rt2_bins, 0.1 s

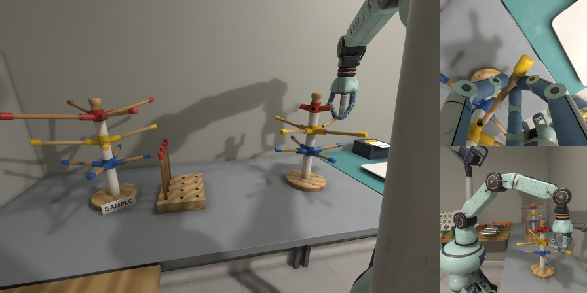R 562 -278 253, 2 -5 -100, -92 -39 0, 10, tips 0 -16 147, 9 7 148, -8 7 147. Base. Camera -135 335 401, 93 -16 -33, -18 -98 -2

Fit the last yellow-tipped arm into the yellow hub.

0 128 130 126 129 129 125 255 128 128 128 128 128 128 128 128 128 128 128 128
